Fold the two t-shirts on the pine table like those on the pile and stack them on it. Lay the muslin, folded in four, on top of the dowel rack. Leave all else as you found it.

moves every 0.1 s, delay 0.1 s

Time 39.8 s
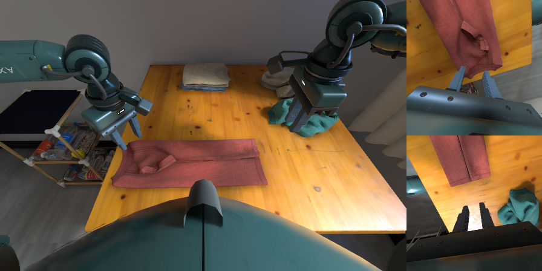C550 R552575323500600500500500600024e616518284 L451589322500600500442500419040e385523290 E500550

L512515505500519499500
L512514504500519500500
L511514504500518500500e510502510
L510514503500516500500
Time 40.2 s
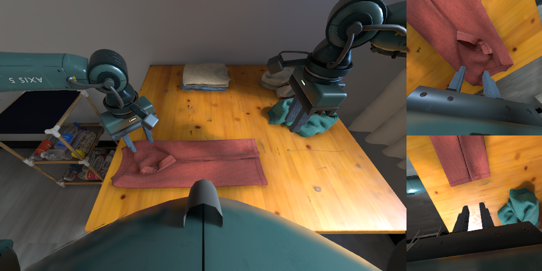C550 R552575323500600500500500600024e616518284 L456596324500600500421500439040e389527294 E500550

L509515502500513500500
L506518499500507500500
L504519496
L504516492
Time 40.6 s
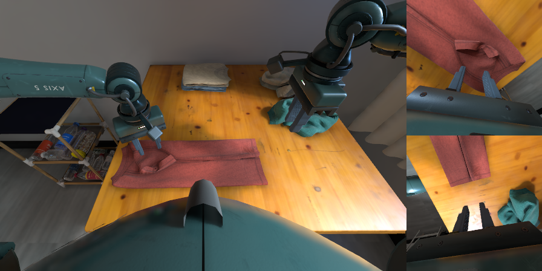C550 R552575323500600500500500600024e616518284 L460603325500600500411499454040e392529298 E500550

L505511489
L506507487
L507503486
L507501486
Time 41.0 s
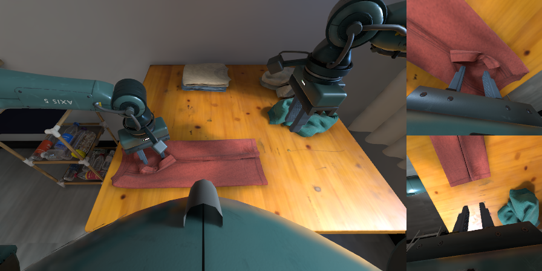C550 R552575323500600500500500600024e616518284 L462608321500600500411500454040e393531299 E500550

L507500486
L507501486
L507501486
L506501485
